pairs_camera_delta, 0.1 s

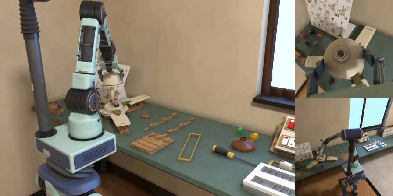R -216 -118 1766, 0 55 84, 100 -5 4, 104. Base. Camera 689, -3 -95 -31

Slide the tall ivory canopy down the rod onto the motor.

position x=+0 y=+9 z=+3 grip=-5
